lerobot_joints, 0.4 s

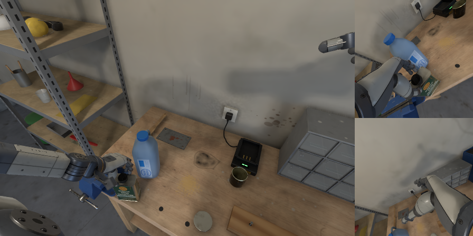R joints 97 44 -48 116 -110 89 -59, 463 -59 672, 36 78 -50, 86 -49 -14, 96, tips 15 -12 123, 21 106 124, 4 106 125, -13 107 122, -28 104 102. L joints 16 94 -70 110 -2 -16 92, 317 380 160, -1 0 -100, -100 3 1, 46, tips 15 -16 124, 25 -77 125, 6 -78 125, -10 -41 58, -22 -41 53. Torso joints 842. Camera 114 39 761, 66 35 -67, 47 -89 0
{"right_j1.pos": 97.5, "right_j2.pos": 43.8, "right_j3.pos": -47.9, "right_j4.pos": 115.6, "right_j5.pos": -110.2, "right_j6.pos": 89.2, "right_j7.pos": -58.5, "right_grip.pos": 100, "right_thumb_x.pos": 14.9, "right_thumb_y.pos": -12.0, "right_thumb_z.pos": 123.1, "right_index_x.pos": 21.1, "right_index_y.pos": 105.6, "right_index_z.pos": 124.2, "right_middle_x.pos": 3.9, "right_middle_y.pos": 106.3, "right_middle_z.pos": 125.3, "right_ring_x.pos": -12.5, "right_ring_y.pos": 106.7, "right_ring_z.pos": 121.6, "right_little_x.pos": -28.2, "right_little_y.pos": 104.3, "right_little_z.pos": 102.2, "left_j1.pos": 16.3, "left_j2.pos": 93.6, "left_j3.pos": -70.4, "left_j4.pos": 110.2, "left_j5.pos": -2.3, "left_j6.pos": -15.5, "left_j7.pos": 91.9, "left_grip.pos": 48, "left_thumb_x.pos": 15.3, "left_thumb_y.pos": -16.4, "left_thumb_z.pos": 124.3, "left_index_x.pos": 25.1, "left_index_y.pos": -76.9, "left_index_z.pos": 125.4, "left_middle_x.pos": 6.1, "left_middle_y.pos": -77.6, "left_middle_z.pos": 124.6, "left_ring_x.pos": -10.1, "left_ring_y.pos": -41.4, "left_ring_z.pos": 57.7, "left_little_x.pos": -22.0, "left_little_y.pos": -40.8, "left_little_z.pos": 52.9, "t1.pos": 842.5}

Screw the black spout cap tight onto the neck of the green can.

{"right_j1.pos": 97.4, "right_j2.pos": 43.8, "right_j3.pos": -47.9, "right_j4.pos": 115.6, "right_j5.pos": -110.2, "right_j6.pos": 89.1, "right_j7.pos": -58.5, "right_grip.pos": 100, "right_thumb_x.pos": 14.9, "right_thumb_y.pos": -12.0, "right_thumb_z.pos": 123.1, "right_index_x.pos": 21.1, "right_index_y.pos": 105.6, "right_index_z.pos": 124.3, "right_middle_x.pos": 3.9, "right_middle_y.pos": 106.3, "right_middle_z.pos": 125.3, "right_ring_x.pos": -12.6, "right_ring_y.pos": 106.7, "right_ring_z.pos": 121.6, "right_little_x.pos": -28.2, "right_little_y.pos": 104.3, "right_little_z.pos": 102.2, "left_j1.pos": 17.4, "left_j2.pos": 90.4, "left_j3.pos": -70.4, "left_j4.pos": 117.0, "left_j5.pos": 4.2, "left_j6.pos": -39.2, "left_j7.pos": 103.4, "left_grip.pos": 56, "left_thumb_x.pos": 15.3, "left_thumb_y.pos": -12.3, "left_thumb_z.pos": 124.2, "left_index_x.pos": 24.7, "left_index_y.pos": -81.5, "left_index_z.pos": 125.3, "left_middle_x.pos": 6.1, "left_middle_y.pos": -81.2, "left_middle_z.pos": 125.5, "left_ring_x.pos": -10.1, "left_ring_y.pos": -40.5, "left_ring_z.pos": 63.7, "left_little_x.pos": -21.8, "left_little_y.pos": -39.9, "left_little_z.pos": 58.1, "t1.pos": 842.5}
